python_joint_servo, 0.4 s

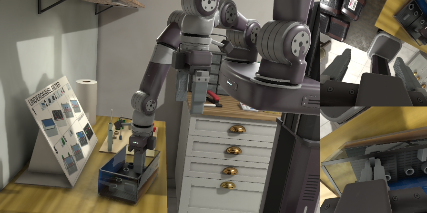R joints -38 68 26 64 0 22 -124, 406 79 38, 0 0 -100, 31 95 0, 8. L joints 25 0 26 124 0 31 -10, 302 302 333, -1 -1 -100, 25 -97 0, 94. Torso joints 777. Base. Camera 398 1010 519, -4 -96 -28, -100 2 9
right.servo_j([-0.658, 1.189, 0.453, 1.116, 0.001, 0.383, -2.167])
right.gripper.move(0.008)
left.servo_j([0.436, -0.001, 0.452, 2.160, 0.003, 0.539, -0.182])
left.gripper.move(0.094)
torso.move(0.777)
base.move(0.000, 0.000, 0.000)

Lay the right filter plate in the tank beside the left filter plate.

right.servo_j([-0.660, 1.231, 0.443, 1.081, -0.002, 0.389, -2.163])
right.gripper.move(0.000)
left.servo_j([0.436, 0.001, 0.451, 2.157, 0.003, 0.540, -0.182])
